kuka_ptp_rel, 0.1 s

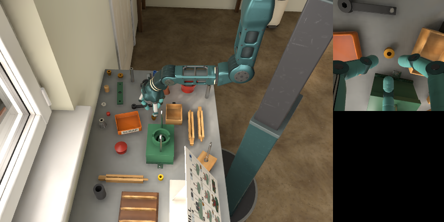R joints -32 -10 94 -11 -45 -163, 341 146 81, 0 0 -100, -94 -34 0, 38, tips 0 -27 152, 23 13 152, -23 13 152. Torso joints 841. Base. Camera -158 759 1042, 36 -52 -78, -80 -60 3

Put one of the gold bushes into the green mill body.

PTP_REL {A1 0.23, A2 0.53, A3 -2.96, A4 -0.27, A5 2.43, A6 0.35}
GRIP(37.9)
